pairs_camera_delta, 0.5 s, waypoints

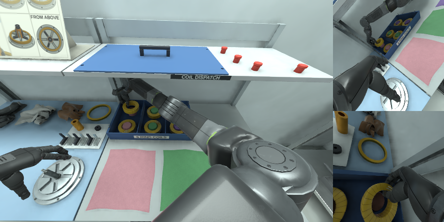R -279 -51 763, 6 72 69, -85 -32 41, 16, tips 15 30 125, 22 60 126, 4 62 125, -12 57 122, -27 58 109. L -366 193 343, -2 70 71, -39 65 -65, 96, tips 15 12 123, 21 -106 124, 4 -106 125, -13 -107 122, -28 -104 102. Base. Head -35 44. Camera 591, 2 -70 -71

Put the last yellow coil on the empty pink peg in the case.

R: position x=+3 y=+8 z=+11 rotation rx=+0.4 ry=+2.1 rz=+2.9 grip=-15 thumb thumb_x=+3 thumb_y=+34 thumb_z=-15 index index_x=-2 index_y=-18 index_z=-7 middle middle_x=+0 middle_y=-8 middle_z=-3 ring ring_x=+0 ring_y=-3 ring_z=-1 little little_x=+0 little_y=+1 little_z=+0 | L: position x=+0 y=+0 z=+0 | base forward=+0 left=+0 turn_left=+0.0
